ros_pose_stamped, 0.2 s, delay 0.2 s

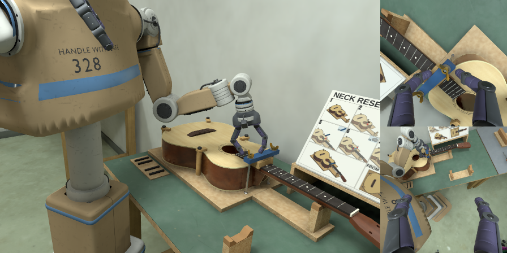R 232 -165 586, 32 46 -83, 69 -71 -13, 126, tips 0 -74 146, 0 74 147. L 421 344 195, 24 4 -97, -95 -21 -24, 47, tips 0 32 146, 0 -32 146. Base. Camera 579 -573 612, -37 86 -35, 91 41 4
right_pose: {position: {x: 0.2319, y: -0.1651, z: 0.5864}, orientation: {x: -0.893, y: -0.342, z: -0.241, w: 0.167}}
right_gripper: {position: 0.1261}
right_thumb: {thumb_x: 0.0000, thumb_y: -0.0744, thumb_z: 0.1461}
right_index: {index_x: 0.0000, index_y: 0.0736, index_z: 0.1467}
left_pose: {position: {x: 0.4208, y: 0.3444, z: 0.1947}, orientation: {x: -0.772, y: 0.623, z: -0.082, w: 0.092}}
left_gripper: {position: 0.0475}
left_thumb: {thumb_x: 0.0000, thumb_y: 0.0320, thumb_z: 0.1459}
left_index: {index_x: 0.0000, index_y: -0.0321, index_z: 0.1463}
base: {forward: 0.0000, left: 0.0000, turn_left: 0.000}

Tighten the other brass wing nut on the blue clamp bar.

right_pose: {position: {x: 0.2319, y: -0.1652, z: 0.5863}, orientation: {x: -0.893, y: -0.342, z: -0.240, w: 0.167}}
left_pose: {position: {x: 0.4209, y: 0.3445, z: 0.1944}, orientation: {x: -0.797, y: 0.592, z: -0.083, w: 0.088}}
left_gripper: {position: 0.0470}
left_thumb: {thumb_x: 0.0000, thumb_y: 0.0318, thumb_z: 0.1459}
left_index: {index_x: 0.0000, index_y: -0.0317, index_z: 0.1462}
